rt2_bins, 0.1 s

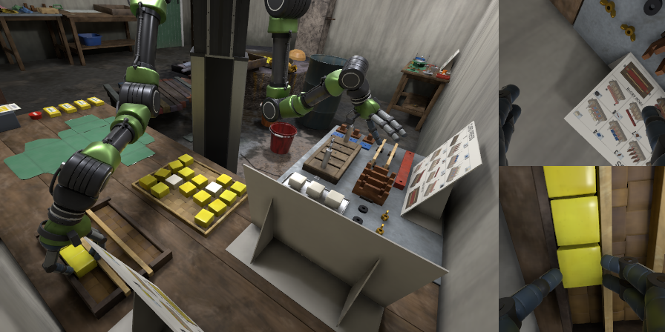R 695 -296 51, 0 0 -100, -76 65 0, 41, tips 0 -30 145, 12 28 147, -12 29 147. L 416 547 287, 61 56 -56, -77 25 -59, 126, tips 0 75 145, 12 -74 147, -12 -74 147. Base. Camera 1061 21 622, -80 12 -58, 7 99 11

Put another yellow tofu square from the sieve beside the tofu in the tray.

0 128 128 127 128 128 128 202 128 128 128 128 128 128 128 128 128 128 128 128 128 128 128 0 128 128 128 128 128 128 128 128 128 128 128 128
